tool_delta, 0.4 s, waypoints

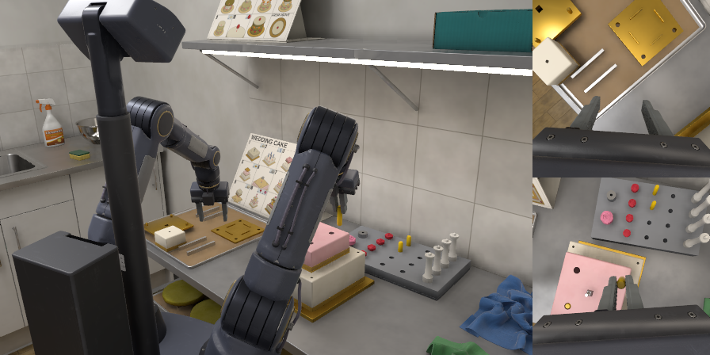R 180 507 1187, 16 94 31, 88 0 -48, 12. L -187 607 1380, 1 97 25, 100 0 -6, 64. Base. Camera 749, -1 33 94, 100 3 0

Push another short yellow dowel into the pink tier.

R421451481500499500488 L500500500 B500500500
